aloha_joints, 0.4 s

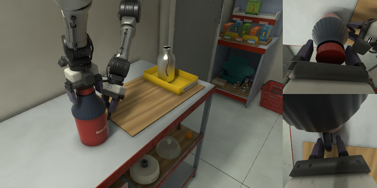R joints 3 1 -59 65 -20 -37 40, 315 76 87, 47 30 -83, 53 -84 0, 36. L joints 69 22 -131 92 -120 46 -162, 392 128 208, 0 0 -100, -95 -31 0, 88. Torso joints 748. Base. Camera 451 732 576, -34 -77 -54, -91 42 -2
[1.204, 0.378, -2.280, 1.605, -2.089, 0.800, -2.825, 0.94, 0.060, 0.019, -1.032, 1.133, -0.343, -0.640, 0.707, 0.38, 0.748, 0.000, 0.000, 0.000]

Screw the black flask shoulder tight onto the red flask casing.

[1.207, 0.377, -2.280, 1.611, -2.089, 0.804, -2.825, 0.94, 0.057, 0.024, -1.033, 1.147, -0.341, -0.648, 0.704, 0.53, 0.748, 0.000, 0.000, 0.000]
